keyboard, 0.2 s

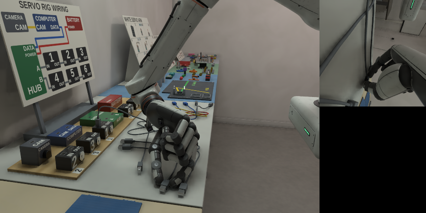R 15 321 553, -26 50 -82, 95 0 -30, 0, tips 29 52 176, 30 85 177, 8 53 98, -14 52 85, -30 52 80. Base. Camera 344, 0 28 96, 100 -1 0

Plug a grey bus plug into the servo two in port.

> thumb 1 0 0
